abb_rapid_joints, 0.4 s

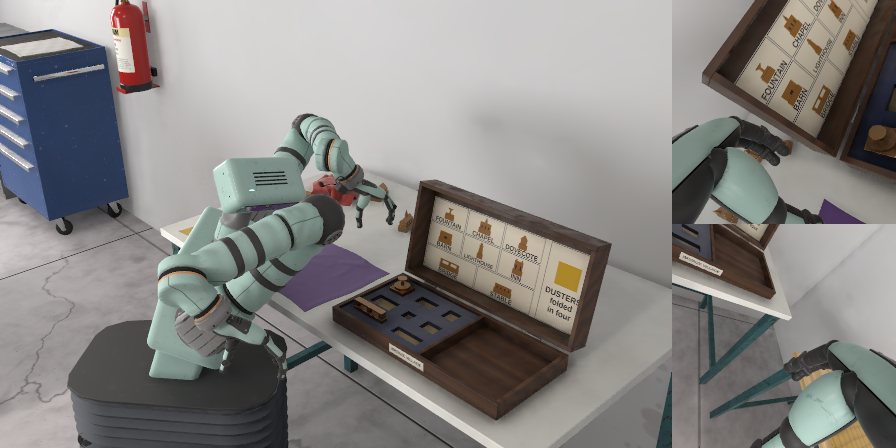R joints 152 21 64 139 6 140 -7, 258 -389 185, 0 0 -100, 100 0 0, 81, tips 13 -10 103, 18 89 104, 3 90 105. L joints 155 91 -92 136 136 -117 132, 433 218 175, 0 -1 -100, -94 -34 0, 61, tips 12 -3 105, 18 -76 105, 3 -76 105. Torso joints 89. Base. Camera 520 -1407 953, -10 90 -43, 99 10 -3
T_ROB_R: MoveAbsJ [152.0,20.6,64.4,138.6,6.1,140.5,-7.2], vmax, fine, tool0;
T_ROB_R: g_MoveTo 80.6;
T_ROB_R: Set_thumb [12.6,-10.3,103.3];
T_ROB_R: Set_index [17.8,89.0,104.3];
T_ROB_R: Set_middle [3.4,89.6,105.3];
T_ROB_L: MoveAbsJ [154.9,91.2,-91.7,136.3,136.2,-116.9,132.4], vmax, fine, tool0;
T_ROB_L: g_MoveTo 60.9;
T_ROB_L: Set_thumb [12.5,-2.7,104.8];
T_ROB_L: Set_index [18.2,-76.3,105.5];
T_ROB_L: Set_middle [3.2,-76.3,105.1];
Set_torso [89.3];
Set_base [0.0,0.0,0.0];

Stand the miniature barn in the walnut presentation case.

T_ROB_R: MoveAbsJ [151.9,20.6,64.3,138.6,6.1,140.5,-7.3], vmax, fine, tool0;
T_ROB_L: MoveAbsJ [152.4,110.4,-88.8,136.8,136.0,-119.7,113.3], vmax, fine, tool0;
T_ROB_L: g_MoveTo 66.4;
T_ROB_L: Set_thumb [12.5,0.0,104.8];
T_ROB_L: Set_index [18.1,-78.4,105.5];
T_ROB_L: Set_middle [3.2,-78.4,105.1];
Set_base [0.0,0.1,0.0];
